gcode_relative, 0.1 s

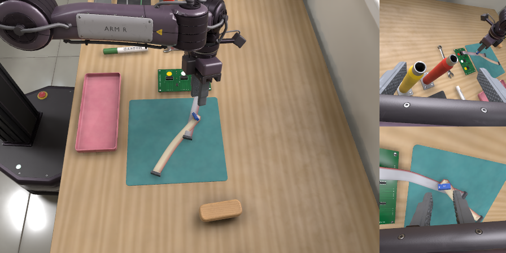R 662 -195 69, -2 -35 -94, 42 -85 31, 31. L 517 227 266, 63 -54 -56, -37 -84 39, 110. Camera 633 -629 693, 1 48 -87, 100 4 3

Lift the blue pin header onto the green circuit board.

T1 G91 G1 X-0.5 Y-2.8 Z-4.5 A0.5 B-0.1 C-0.2 S30.4
